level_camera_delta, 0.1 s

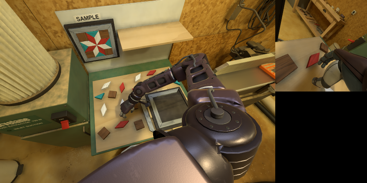R -57 652 244, 0 100 -1, -82 0 -57, 35, tips 12 15 104, 20 63 106, 5 63 106, -8 34 55, -18 33 50. Base. Head -32 58. Camera 726, 0 85 53, 100 0 0

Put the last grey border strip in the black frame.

R501500499500500500501t500500500i500500500l500500500 B498499453
